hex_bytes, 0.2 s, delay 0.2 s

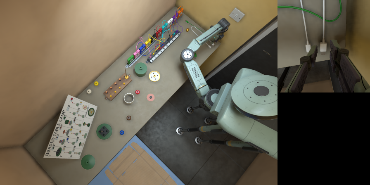R 673 1390 787, 13 99 1, 78 -11 62, 27. Base. Camera 1440, 1 97 23, 100 -1 0

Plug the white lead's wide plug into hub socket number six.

80280B84B8277FF800C5C800800800
